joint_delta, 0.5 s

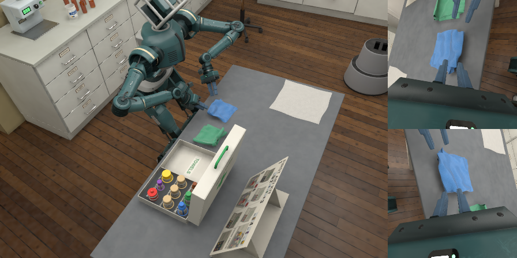R joints 89 78 -114 143 -143 37 -11, 375 -172 66, 55 47 -69, 79 -3 61, 22. L joints 80 28 -103 132 -156 64 20, 371 -44 65, 53 -53 -66, -79 -1 -62, 23. Torso joints 326. Base. Camera 1055 -1300 1343, -38 56 -74, 87 49 -8

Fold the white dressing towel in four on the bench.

R624450522426792577469516 L558549571475694488535516 T498 B500500500
